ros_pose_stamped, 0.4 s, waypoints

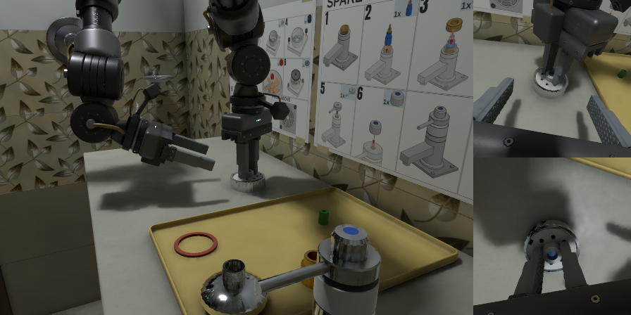R 614 -110 35, 0 -1 -100, -96 -29 0, 22. L 536 -70 72, 83 -41 -38, -44 -90 0, 96. Camera 210 -609 264, 57 76 -30, 80 -60 -1
right_pose: {position: {x: 0.6139, y: -0.1101, z: 0.0349}, orientation: {x: 0.803, y: -0.597, z: 0.002, w: 0.002}}
right_gripper: {position: 0.0222}
left_pose: {position: {x: 0.5359, y: -0.0699, z: 0.0718}, orientation: {x: 0.808, y: -0.187, z: 0.544, w: 0.126}}
left_gripper: {position: 0.0960}

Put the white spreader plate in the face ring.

right_pose: {position: {x: 0.6145, y: -0.1095, z: 0.0223}, orientation: {x: 0.802, y: -0.597, z: 0.002, w: 0.002}}
right_gripper: {position: 0.0124}
left_pose: {position: {x: 0.5363, y: -0.0701, z: 0.0714}, orientation: {x: 0.808, y: -0.187, z: 0.544, w: 0.126}}
